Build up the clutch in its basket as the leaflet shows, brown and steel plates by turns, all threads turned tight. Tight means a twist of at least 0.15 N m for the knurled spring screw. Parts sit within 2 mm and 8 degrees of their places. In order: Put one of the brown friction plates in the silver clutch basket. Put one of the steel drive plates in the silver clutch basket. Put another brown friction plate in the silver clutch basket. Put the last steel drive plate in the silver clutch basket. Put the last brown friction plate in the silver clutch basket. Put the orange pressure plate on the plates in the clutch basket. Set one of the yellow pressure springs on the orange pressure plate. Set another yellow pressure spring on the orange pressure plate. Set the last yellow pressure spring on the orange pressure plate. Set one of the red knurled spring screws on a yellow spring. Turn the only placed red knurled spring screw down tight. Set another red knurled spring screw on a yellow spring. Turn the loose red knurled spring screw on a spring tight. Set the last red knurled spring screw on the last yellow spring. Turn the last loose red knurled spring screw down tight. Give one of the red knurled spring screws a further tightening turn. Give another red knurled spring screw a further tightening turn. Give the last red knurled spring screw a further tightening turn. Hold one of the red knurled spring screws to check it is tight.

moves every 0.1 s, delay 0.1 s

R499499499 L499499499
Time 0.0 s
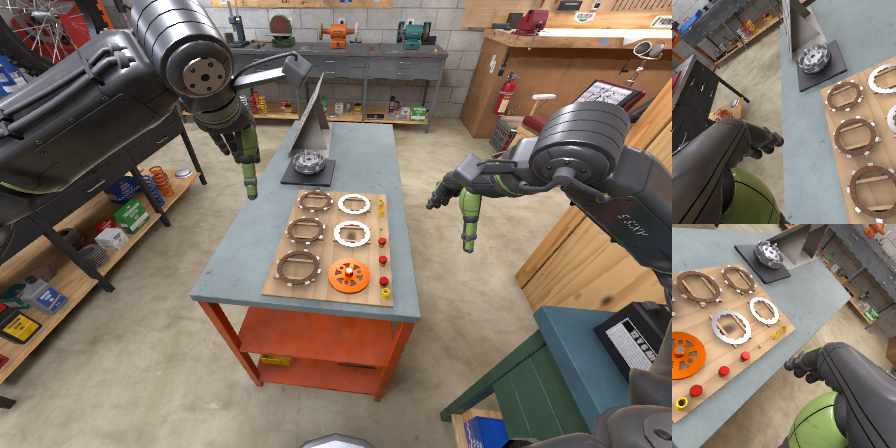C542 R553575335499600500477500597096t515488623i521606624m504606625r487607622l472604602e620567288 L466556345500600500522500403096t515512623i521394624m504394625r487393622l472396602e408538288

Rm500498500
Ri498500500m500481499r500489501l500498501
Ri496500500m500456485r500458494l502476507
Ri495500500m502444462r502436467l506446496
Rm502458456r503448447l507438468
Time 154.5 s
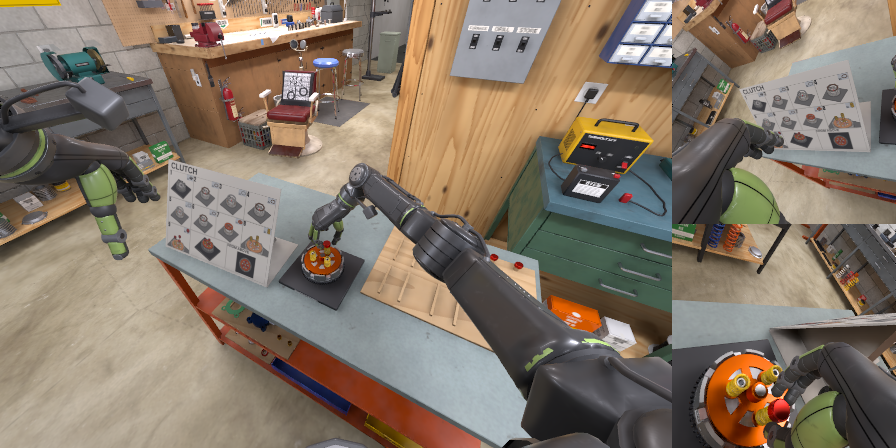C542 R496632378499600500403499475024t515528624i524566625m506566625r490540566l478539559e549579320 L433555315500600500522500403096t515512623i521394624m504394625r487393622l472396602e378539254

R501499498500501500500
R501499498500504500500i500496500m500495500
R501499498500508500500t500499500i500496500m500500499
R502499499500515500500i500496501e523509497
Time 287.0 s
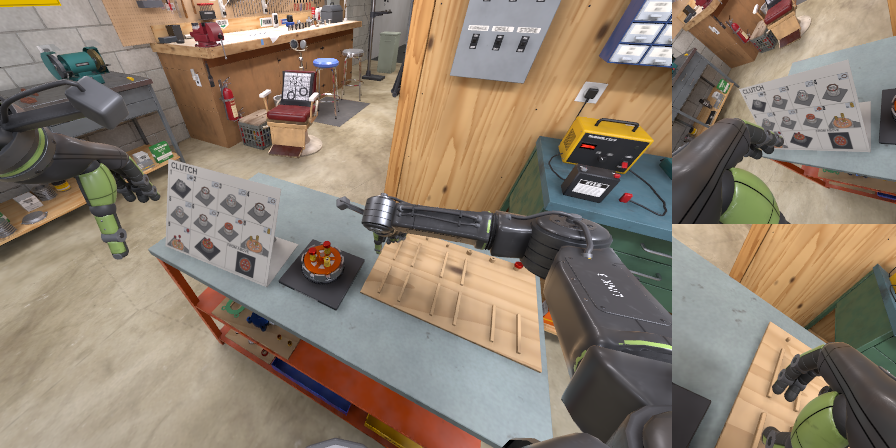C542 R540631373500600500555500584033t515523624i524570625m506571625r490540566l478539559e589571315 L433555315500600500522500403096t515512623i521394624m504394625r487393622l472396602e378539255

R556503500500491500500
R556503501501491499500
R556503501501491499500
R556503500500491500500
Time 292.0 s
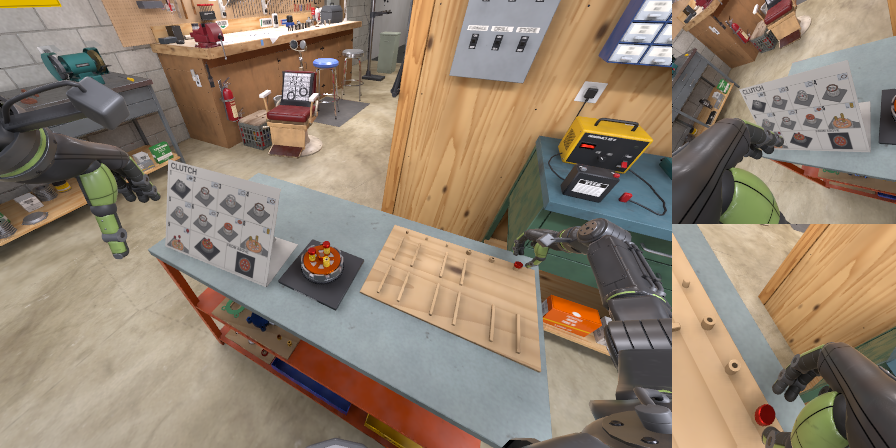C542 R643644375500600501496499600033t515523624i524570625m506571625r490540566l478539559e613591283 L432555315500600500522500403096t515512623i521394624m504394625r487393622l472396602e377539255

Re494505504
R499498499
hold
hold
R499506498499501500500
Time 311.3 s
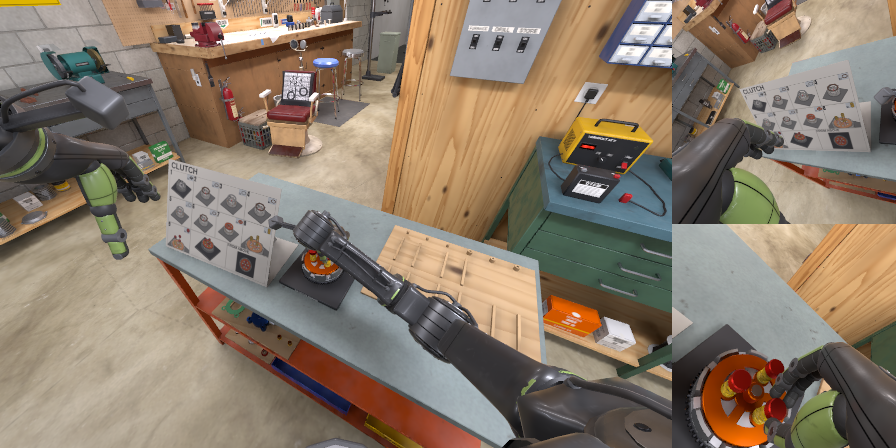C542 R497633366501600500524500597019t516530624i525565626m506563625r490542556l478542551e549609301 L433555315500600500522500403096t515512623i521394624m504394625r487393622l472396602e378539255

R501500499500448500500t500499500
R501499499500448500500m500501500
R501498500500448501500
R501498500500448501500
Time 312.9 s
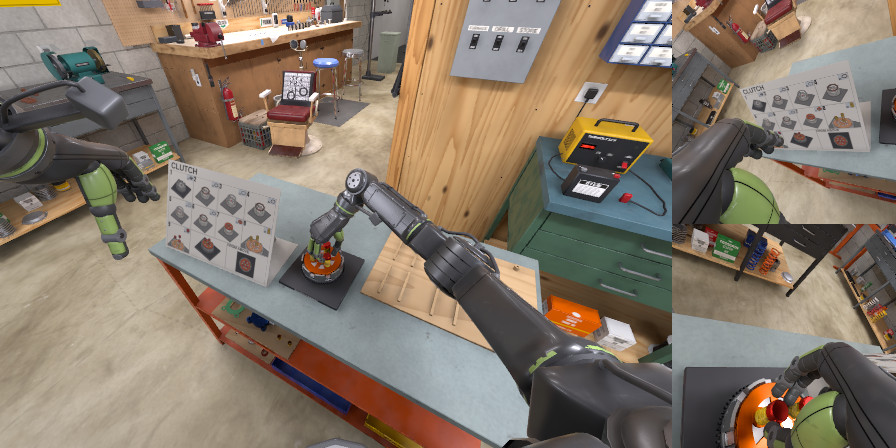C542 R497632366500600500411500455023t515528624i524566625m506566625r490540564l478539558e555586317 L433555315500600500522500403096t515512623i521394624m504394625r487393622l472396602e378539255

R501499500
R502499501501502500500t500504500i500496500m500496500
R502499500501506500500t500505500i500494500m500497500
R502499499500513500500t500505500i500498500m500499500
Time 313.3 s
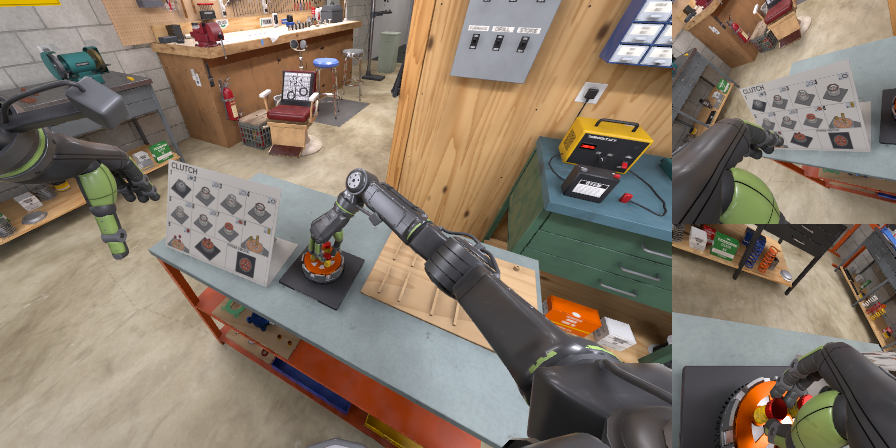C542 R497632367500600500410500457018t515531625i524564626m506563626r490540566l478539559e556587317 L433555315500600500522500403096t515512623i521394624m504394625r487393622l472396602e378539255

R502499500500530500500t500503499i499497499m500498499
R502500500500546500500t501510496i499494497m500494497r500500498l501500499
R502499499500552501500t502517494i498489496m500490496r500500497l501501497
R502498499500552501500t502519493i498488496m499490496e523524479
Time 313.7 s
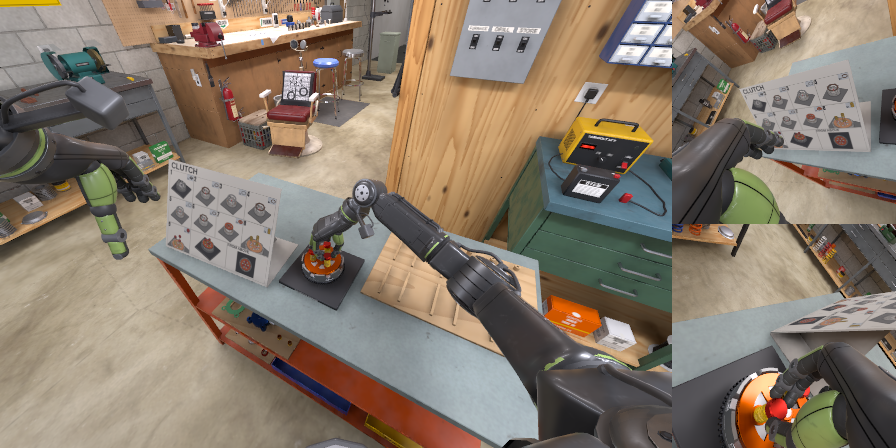C542 R497633366501600500400501505015t515533624i524563626m506563625r490540565l479539559e566594312 L433555315500600500522500403096t515512623i521394624m504394625r487393622l472396602e378539255

R501498499500551501500t502518494r500500497
R500498498500550501500r500500497l500500498
R500498498500551500500l500500498
R500498498500554500500r500500497l500500498
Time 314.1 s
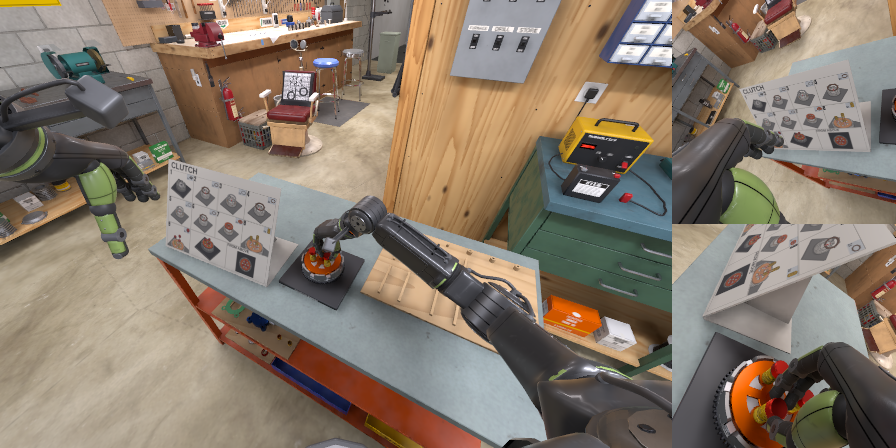C542 R497633366501600499431501572013t515534624i524563626m505561625r490540561l479540555e572603304 L433555315500600500522500403096t515512623i521394624m504394625r487393622l472396602e378539255

R500498498500556500500l500501498
R500498498500556500500r500501497l500501498
R500498499499556500500
R500498499499556500500t503517494l500501498
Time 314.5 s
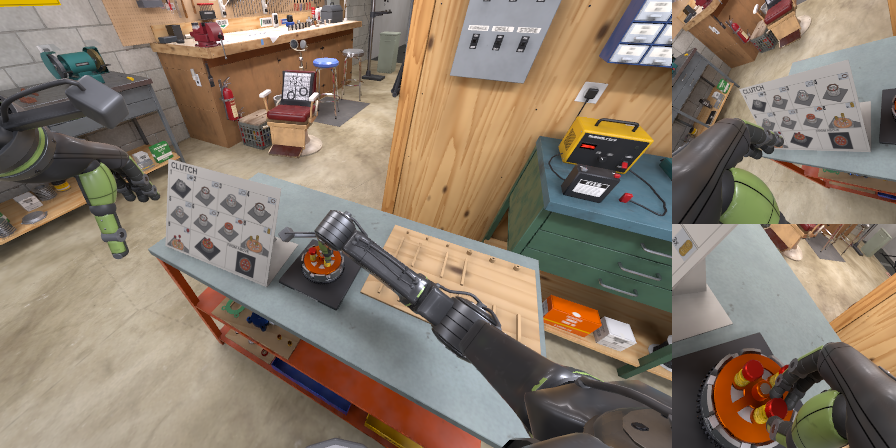C542 R496633365500600500505500600013t515534624i524563626m505561625r490541558l478541553e560609301 L433555315500600500522500403096t515512623i521394624m504394625r487393622l472396602e378539255

R500498499499549499500r499501498
R501498499500537499500
R501498499500523499500
Rr500502499
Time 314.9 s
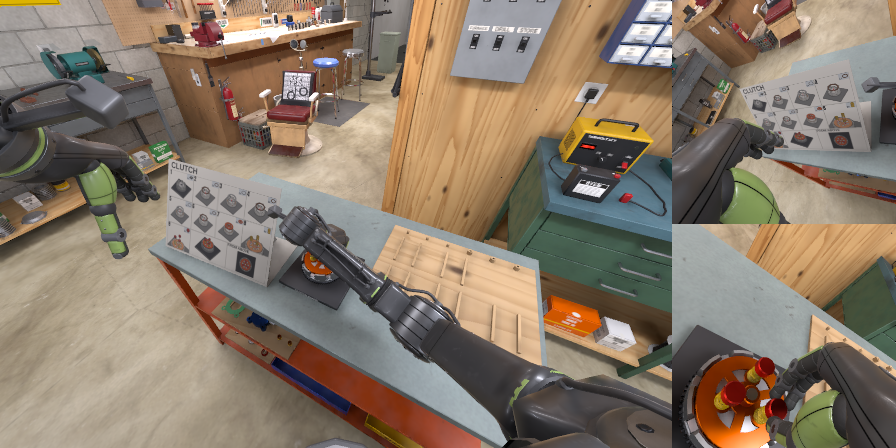C542 R496633366499600500564500577013t515533624i524562625m505561625r490542556l478542551e541608301 L433555315500600500522500403096t515512623i521394624m504394625r487393622l472396602e378539255

Rt502512496i498491497m501496498
hold
R501498499500500500500
hold
R501498499500499500500t501509497i498494498m500497498e502497503
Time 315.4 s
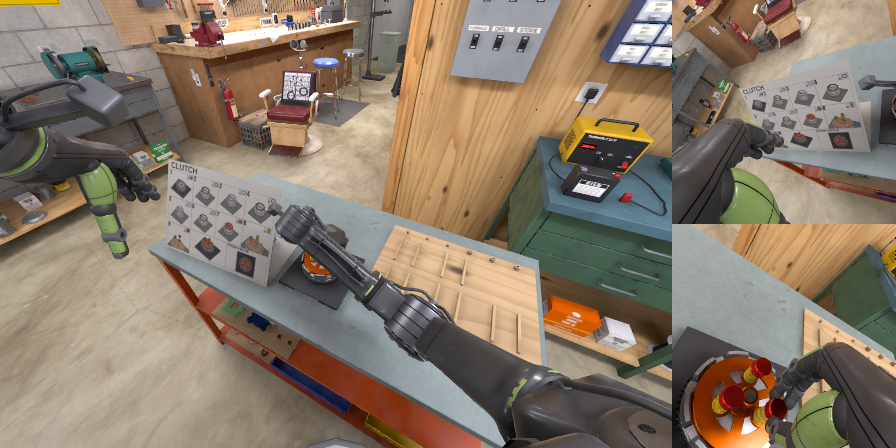C542 R496633366500600500567500574014t515533624i524562625m506561625r490543556l478542551e538607301 L433555315500600500522500403096t515512623i521394624m504394625r487393622l472396602e378539255

R501498499500494500500t500503500i500498500m500499500
R501498499500485500500t500498500i500501500m500501500
R501498499500469501500t500497500i500503500m500503500
R501498499500456501500t500496500i500503500m500503500
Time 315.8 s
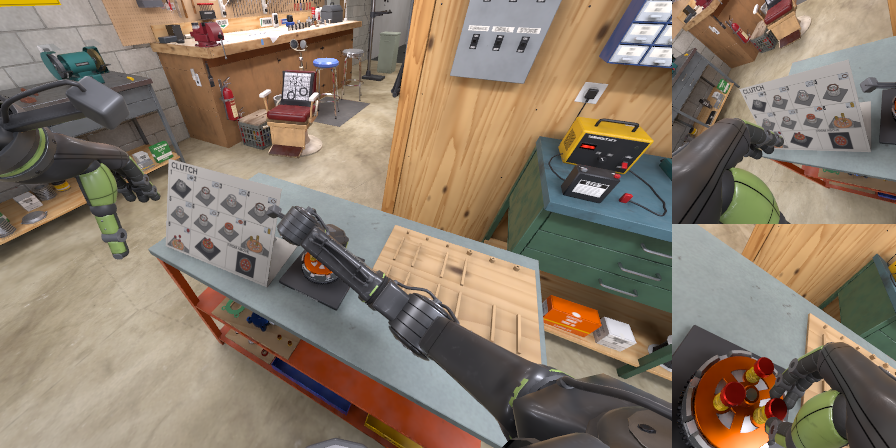C542 R496633366500600500559500580016t515532624i525564626m506562625r490543556l478542551e541607301 L433555315500600500522500403096t515512623i521394624m504394625r487393622l472396602e378539255

R502499498500450500500e548503500
R502499499501449500500i500501500m500501500
R501500499501449501500
R501500499500448501500
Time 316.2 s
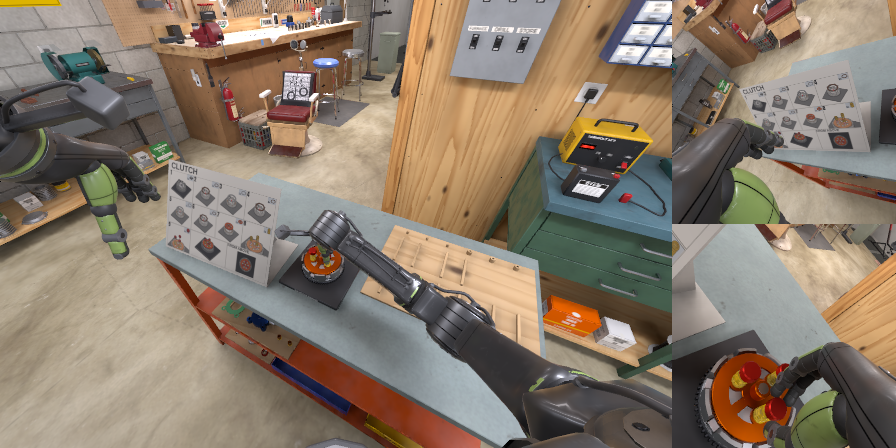C542 R496633365501600499493501600023t515528624i525566626m506565625r490543556l478542551e559609301 L433555315500600500522500403096t515512623i521394624m504394625r487393622l472396602e378539255

R501499500500448500500
R502498501500449500500
R502499501500449501500
R502499501500449501500
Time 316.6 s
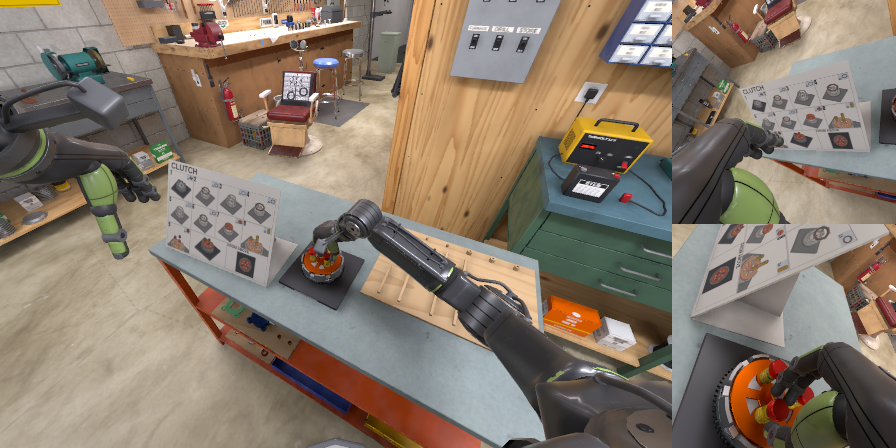C542 R496633365502600500426502567023t515528624i524566626m506566625r490543556l478542551e572603304 L433555315500600500522500403096t515512623i521394624m504394625r487393622l472396602e378539255

R501499501500449500500
R500499500500449500500
R499499499499448500500
R500499499500453500500r500498504l501498502
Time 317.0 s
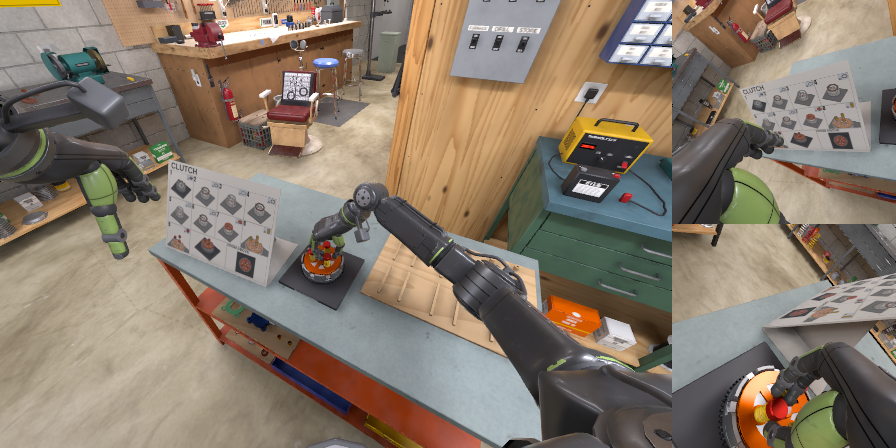C542 R497633366501600500400501498023t515528624i524566626m506566625r490543556l478542551e567594312 L433555315500600500522500403096t515512623i521394624m504394625r487393622l472396602e378539255

R500498498500471501500r500499504l501498503
Rm500501500r500498507l500498505
Ri499500500l500499504
Rr500500503
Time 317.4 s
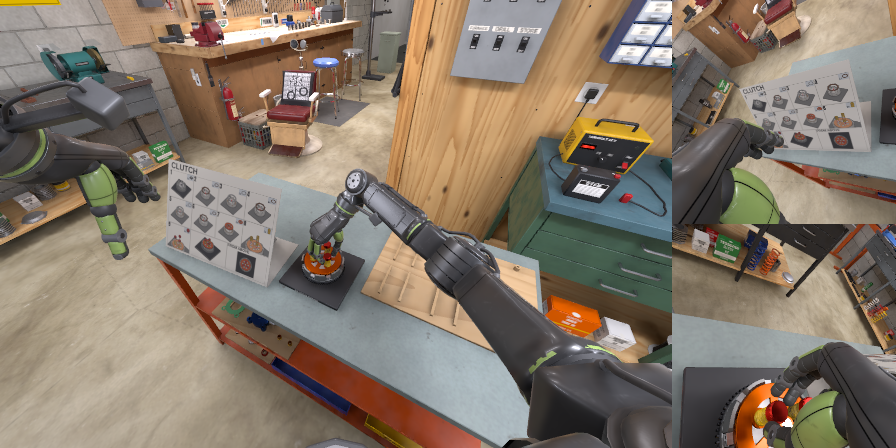C542 R497632366500600500411500454023t515528624i524566626m506566625r490542560l479540554e556586317 L433556315500600500522500403096t515512623i521394624m504394625r487393622l472396602e378539254

Rr500500502l501500502
R501499500r500500502
Rl500500502
R500499500r500500502l500500502
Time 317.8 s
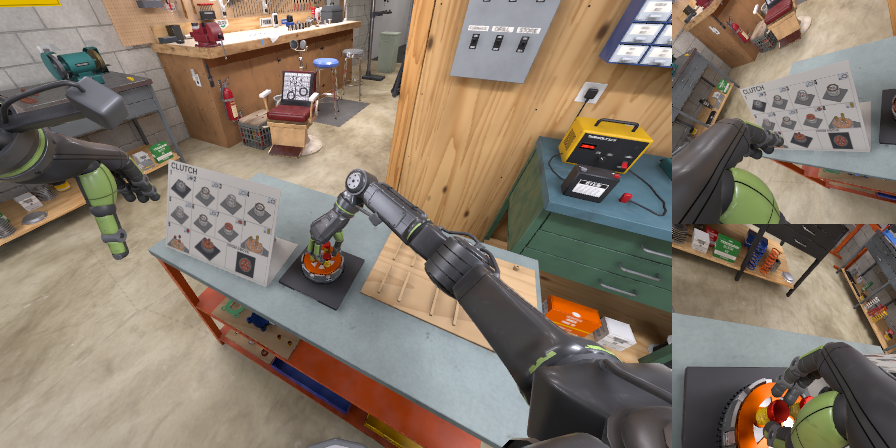C542 R497632366500600500411500455024t515528624i523567626m506566625r490541564l479539558e555586317 L433555315500600500522500403096t515512623i521394624m504394625r487393622l472396602e378539255

Rr500499501
R501499499r500499501
hold
Rt500501500i500498500m500499500
Rt500505500i500494500m500495500
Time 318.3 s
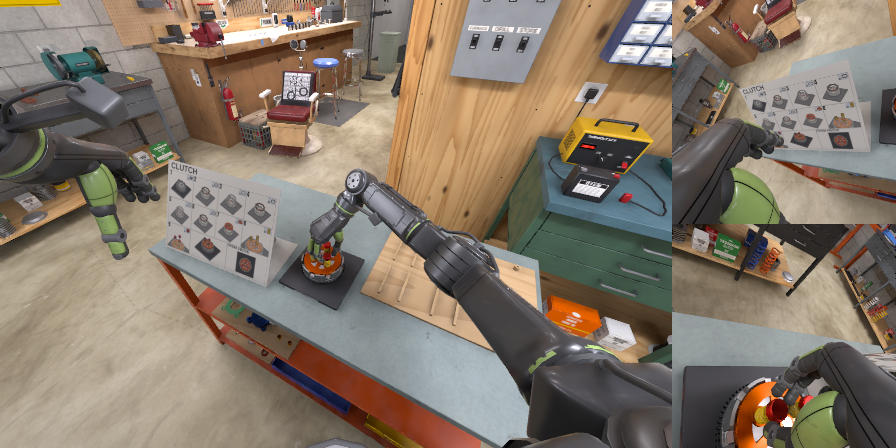C542 R497632366500600500411500455024t515528624i523567626m506566625r490540566l478539559e555586317 L433555315500600500522500403096t515512623i521394624m504394625r487393622l472396602e378539255

R502498499500501500500i500494500
R502498499500505500500t500505500i500493500m500495500
R502499499500509500500t500501499i500497499m500499499
R502499500501522500500t500509497i499494498m500496498r500500499l500500499
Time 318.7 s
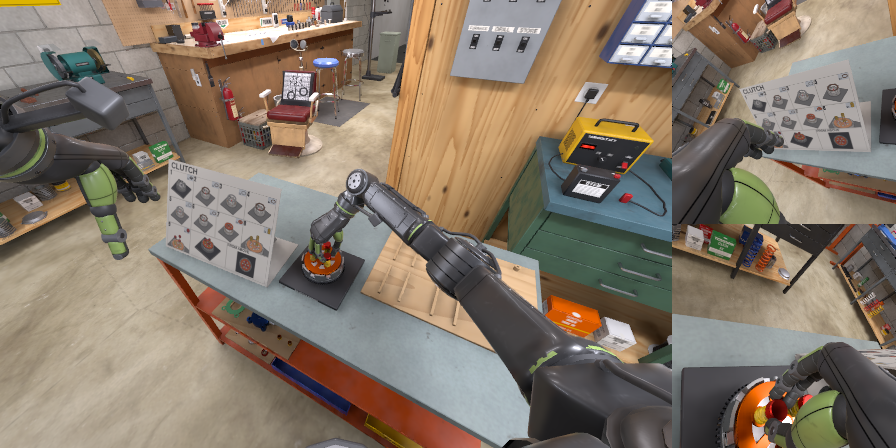C542 R497632366500600500409500459017t515531625i524562627m506563626r490540566l478539560e556587317 L433555315500600500522500403096t515512623i521394624m504394625r487393622l472396602e378539255

R502499500501541500500t502516494i498491496m500492496r500500497l501500497
R502498499500551501500t502520493i498489496m500491496
R502498499500552501500r500500497e526525478
R501497499500551501500t502517494i498488496r500500497l501501497
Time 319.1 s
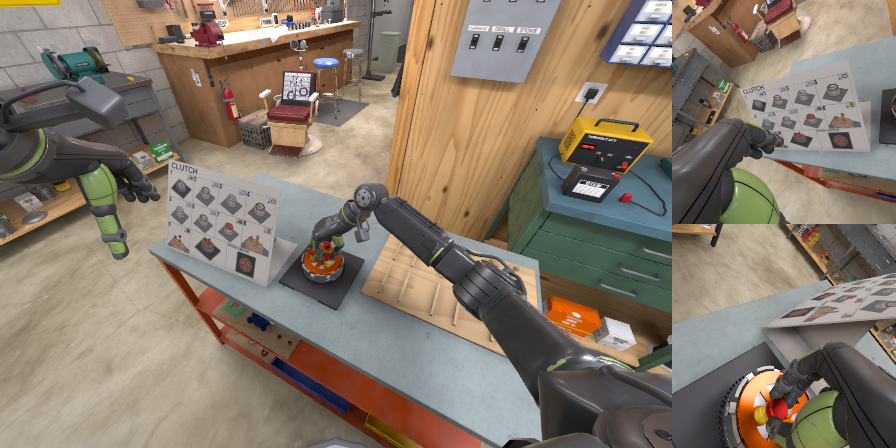C542 R497633366501600500401501517014t515533624i524562626m506562625r490540563l479539557e569595311 L433555315500600500522500403096t515512623i521394624m504394625r487393622l472396602e378539255

R501497499500551501500m499491496
R500498498500551501500t503517494r500500497
R500498498500553500500r500500497l500500498
R500498498500555500500
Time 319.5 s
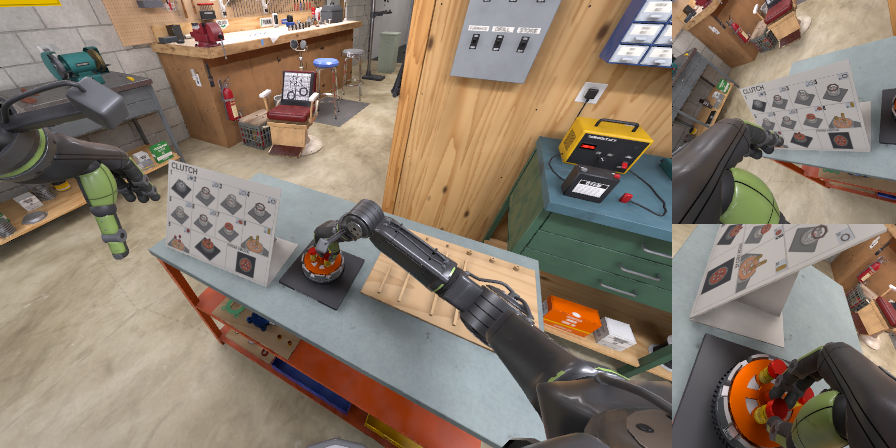C542 R497633365500600499440501580014t515533624i525562626m506562625r490540560l479540554e572604304 L433555315500600500522500403096t515512623i521394624m504394625r487393622l472396602e378539255

R500498498500555500500r500501497l500500498
R500498499499555500500
R500498499499556499500
R500498499499553499500m500492497r499501499l500501499
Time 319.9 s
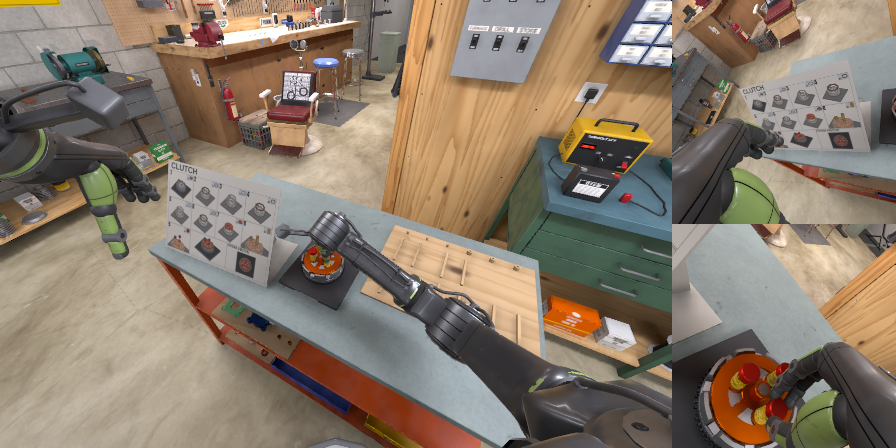C542 R496633366499600499517501599014t515533624i525562626m506561624r490541557l479540552e557609301 L433555315500600500522500403096t515512623i521394624m504394625r487393622l472396602e378539255

R501498499500542499500
R501498499500529499500
R501498499500515499500t503518494r500502499l500501499
hold
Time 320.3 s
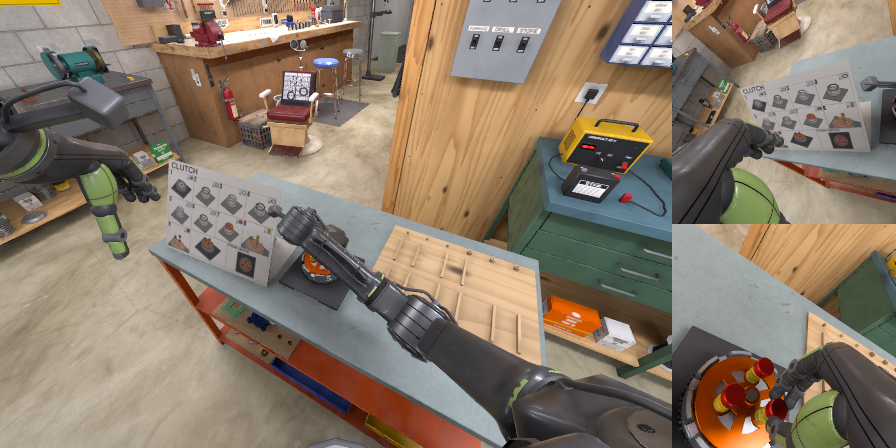C542 R496633366500600500566500575014t515533624i525562626m506561625r490542556l478541551e539607301 L433555315500600500522500403096t515512623i521394624m504394625r487393622l472396602e378539255

hold
hold
R501498499499494500500t502516494i497489496m500493497
R501498499500486500500t501507498i499495499m500497499e515502502
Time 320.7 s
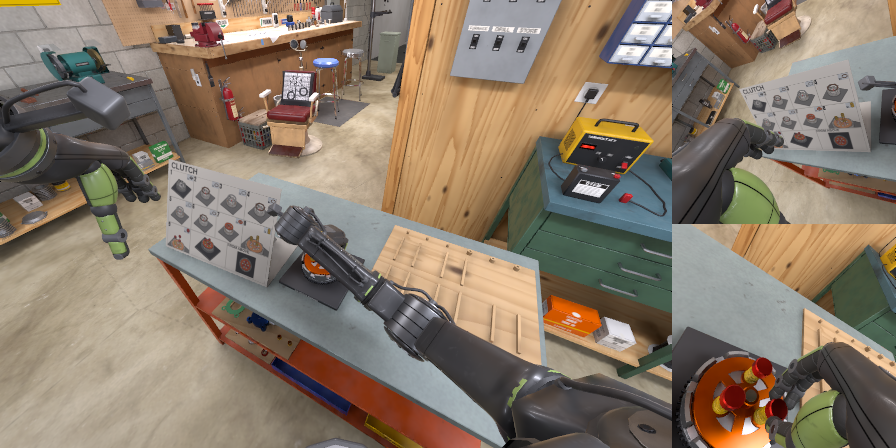C542 R496633366500600500567500574014t516533624i524562626m506561625r490543556l478542550e538607301 L433555315500600500522500403096t515512623i521394624m504394625r487393622l472396602e378539255

R501498499500471501500t500499500i500501500m500501500
R502498499500457501500t499497500i501502500m500503500
R501499499500450501500t499497500i500504500m500504500
R501499499501449500500
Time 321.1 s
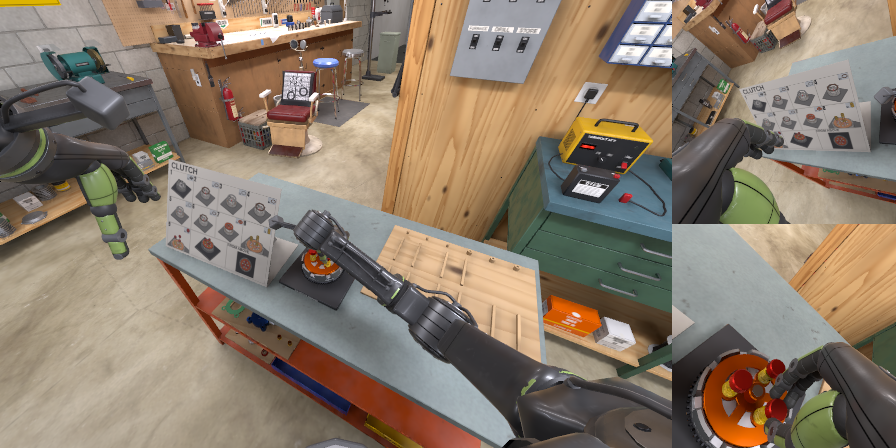C542 R496633366500600499524501597018t516530624i525564626m506563625r490543556l478542550e549609301 L433555315500600500522500403096t515512623i521394624m504394625r487393622l472396602e378539255

R501499499501448500500t500499500e545493503
R502499499500448501500t500499500r500498502l500499502
R502499500500449501500r500498504l500499503
R502499501500449501500t500499500r500499503
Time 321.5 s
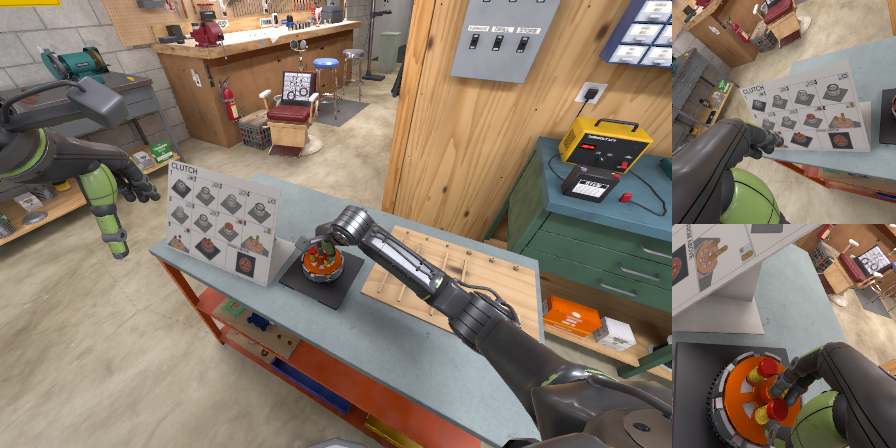C542 R496633365501600499449501586022t515529624i524566626m506566625r490542557l478541551e567607302 L433555315500600500522500403096t515512623i521394624m504394625r487393622l472396602e378539255

R502499501500449500500r500499506l501498505
R502499501500449500500l501499504
R501499501500449501500t500499500i499500499m501501500r500499504l500500503
R500499500499449501500r500500502l500500503
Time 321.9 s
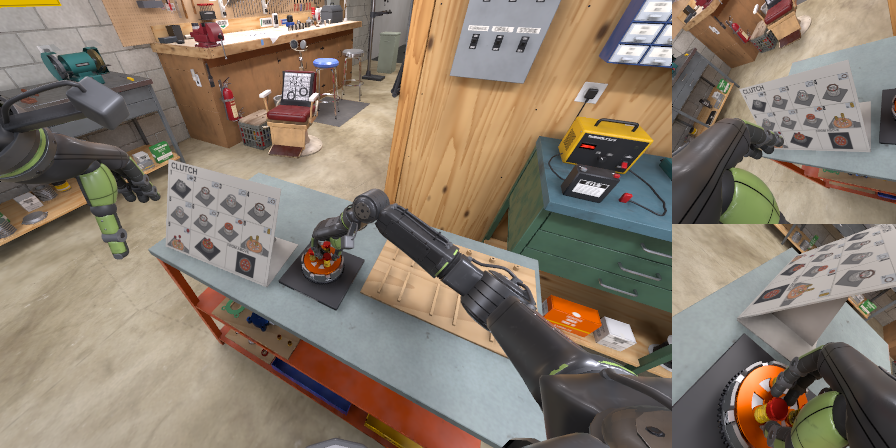C542 R497633366502600500404501528023t515528624i524566626m506566625r490540563l479539557e572598308 L433555315500600500522500403096t515512623i521394624m504394625r487393622l472396602e378539255

R500500499500448500500r500500502l500500502
R500499499500451500500r500500502
R500498499500469500500l501500501
R500498498r500500501
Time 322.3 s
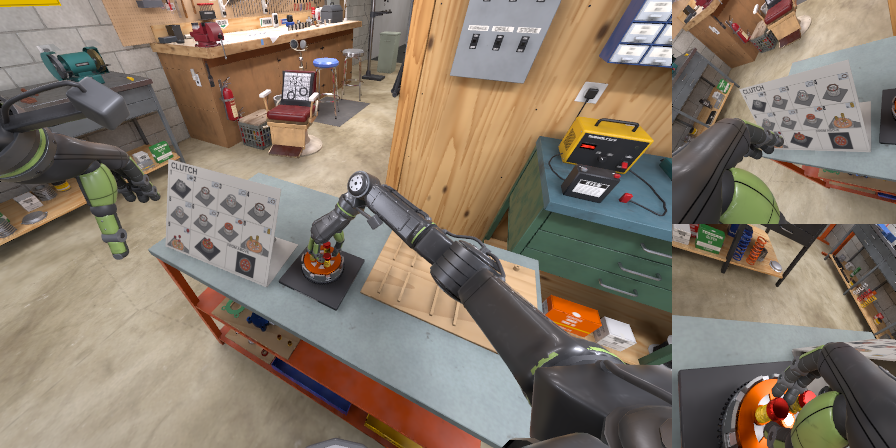C542 R497633366500600500409500458024t515527624i523566625m507567625r490540565l478539559e558588316 L433555315500600500522500403096t515512623i521394624m504394625r487393622l472396602e378539254

hold
hold
hold
hold
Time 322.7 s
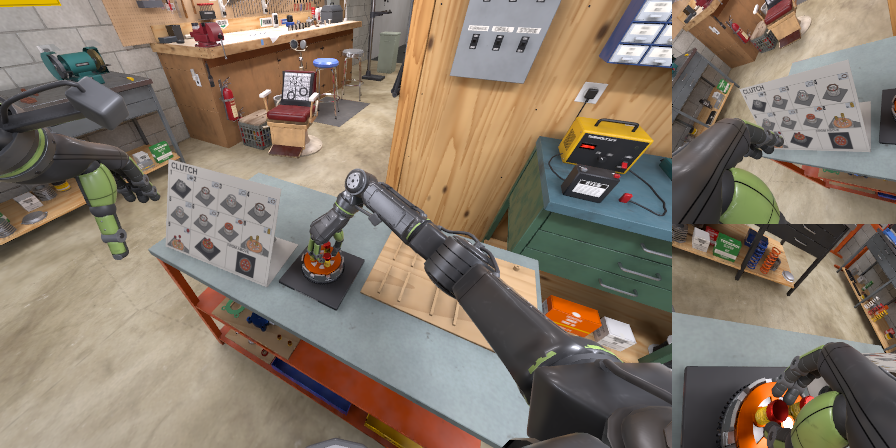C542 R497632366501600500411501455024t515528624i523566625m507567625r490540566l479539559e555586317 L433555315500600500522500403096t515512623i521394624m504394625r487393622l472396602e378539255

R501499500t500503500i500496500m500496500
R501498501500502500500
R501498500500506500500t500503500m500496500
R501499499501513500500t500503500i500501500m500495500
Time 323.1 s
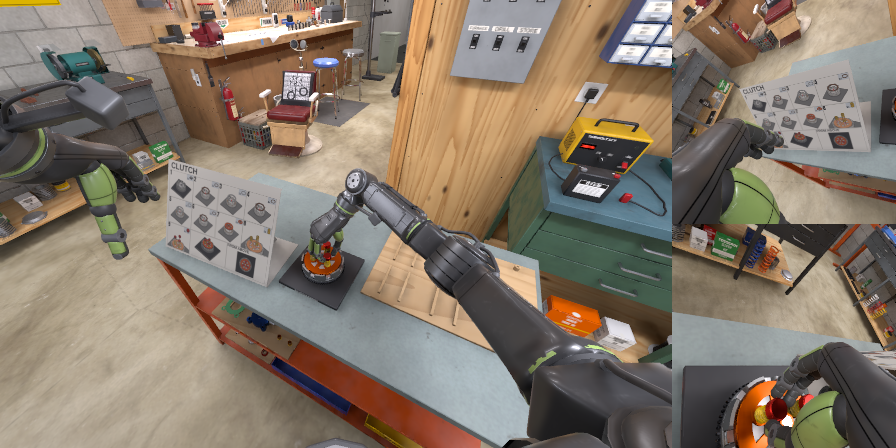C542 R497632367501600500410501457019t515530624i524564625m507564625r490540566l479539559e555586317 L433555315500600500522500403096t515512623i521394624m504394625r487393622l472396602e378539254

R502499499501529500500m500495500
R502499499500544501500t500501500i500498500m500499500
R502499498500550501500t501509498i499494499m499497498r500500498l500500499e532527478
R502499498500551501500t502516495i499490498m499493496r500500497l500500497
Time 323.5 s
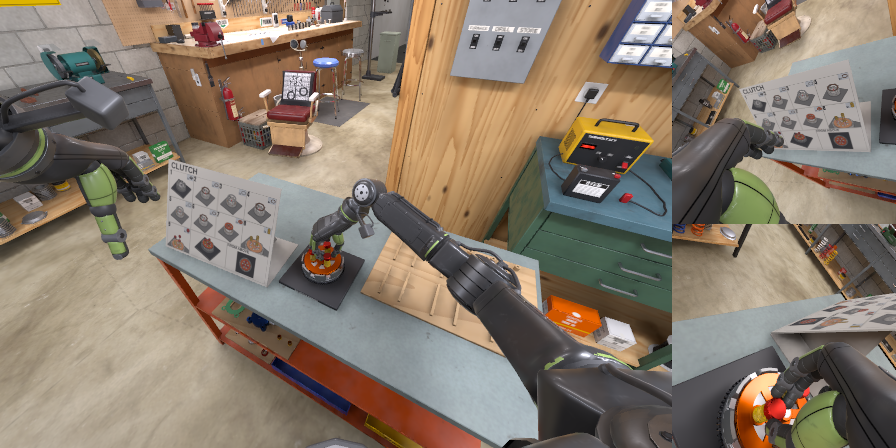C542 R497633366501600500400501504018t515531624i524565626m507562626r490540566l479539559e566593312 L433555315500600500522500403096t515512623i521394624m504394625r487393622l472396602e378539254

R501498498500551501500t502517494i499490497m499491495
R500498498500550501500t503517494i498488496m500490496r500500497e502519485
R499498498500551501500r500500497l501501498
R499498498500554501500l501501498
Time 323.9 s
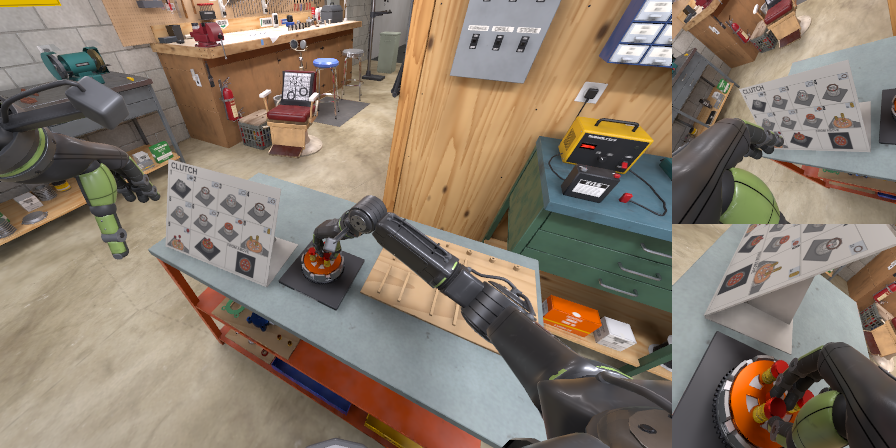C542 R497633366501600500429501571013t514533623i524563625m506560624r490540562l479539556e572602305 L433555315500600500522500403096t515512623i521394624m504394625r487393622l472396602e378539255

R499499497499556500500t504517494m499492497r500500497l501501498
R498499497499556500500l500500498
R498499498499556500500r500501497l500500498
R499499499499555500500e447496502
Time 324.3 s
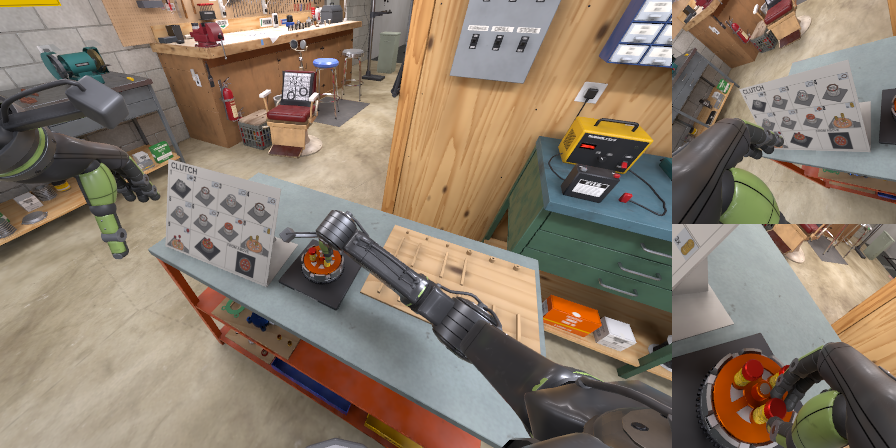C542 R496633366499600500503500600013t514533624i524563625m505559625r490540559l479540554e560609301 L433555315500600500522500403096t515512623i521394624m504394625r487393622l472396602e378539255

R499499499499549499500r500501498l500501498
R499499499499539499500
R500498499499525499500
R500498499499511499500t504518494m501494497r499501499l500501499
